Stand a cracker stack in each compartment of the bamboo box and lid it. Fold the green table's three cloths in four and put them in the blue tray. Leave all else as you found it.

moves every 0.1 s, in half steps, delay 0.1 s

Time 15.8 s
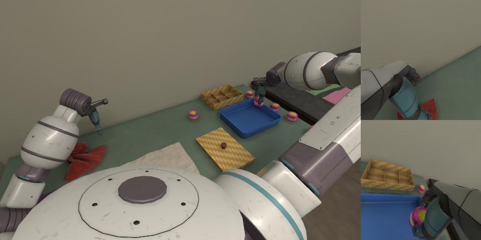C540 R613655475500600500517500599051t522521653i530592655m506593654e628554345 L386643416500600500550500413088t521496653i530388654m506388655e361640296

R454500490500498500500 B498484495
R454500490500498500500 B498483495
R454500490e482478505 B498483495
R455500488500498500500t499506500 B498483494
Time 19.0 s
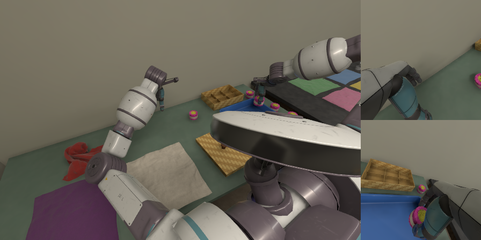C540 R614655475500600500517500599051t522521653i529592654m506593654e672538374 L462644461500600500539500408088t521496653i530388654m506388655e422640344

R454500487500496500500 B497483495
R455498488 B498483495
R457500489 B498483495
R456500491500498500500e479492518 B498483494
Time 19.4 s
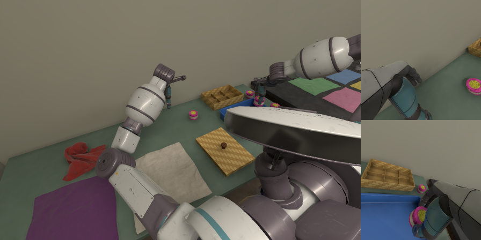C540 R614655475500600500517500599051t522521653i529592654m506593654e678538379 L472643465500600500537500407088t521496653i530388654m506388655e429640349

R456502491e478492516 B498483495
R455500488499498502500e480496516 B498484495
R455500488499498502500 B498484495
R459498490 B498484495
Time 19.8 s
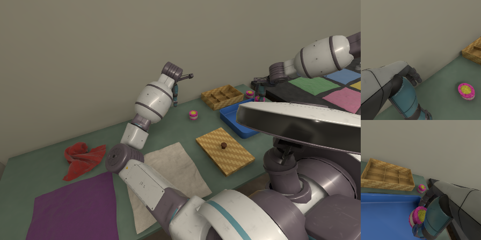C540 R614655475500600500517500599051t522521653i529592654m506593654e681537384 L481644470500600500536500407088t521496653i530388654m506388655e437640355

R459500490500498500500 B498485496
R459500490500496500500 B498485496
R460500488 B498485495
R462498490 B499485495
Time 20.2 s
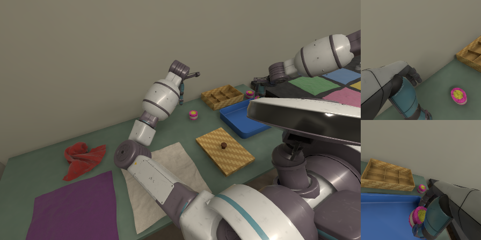C540 R614655475500600500517500599051t522521653i529592654m506593654e685536388 L490644474500600500534500406088t521496653i530388654m506388655e444640359

R463500491 B499486495
R462500492500498500500 B498486496
R460500491 B498486496
R462498490502498501500 B498486496
